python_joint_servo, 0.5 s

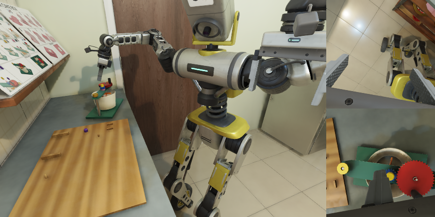R joints 58 123 -55 114 -79 69 20, 283 -551 200, 33 -15 -93, -40 -92 1, 0. L joints 28 120 18 134 -36 101 -134, 195 281 309, 0 0 -100, 0 -100 0, 110. Torso joints 389. Base. Camera 613 359 441, -59 -67 -44, -74 67 -3
right.servo_j([1.005, 2.154, -0.964, 1.988, -1.380, 1.210, 0.357])
right.gripper.move(0.000)
left.servo_j([0.490, 2.101, 0.318, 2.338, -0.626, 1.756, -2.331])
left.gripper.move(0.110)
torso.move(0.389)
base.move(0.000, 0.000, 0.000)

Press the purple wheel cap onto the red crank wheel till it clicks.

right.servo_j([0.783, 1.721, -0.563, 1.974, -1.538, 1.566, 0.731])
right.gripper.move(0.034)
left.servo_j([0.490, 2.100, 0.317, 2.338, -0.627, 1.756, -2.330])
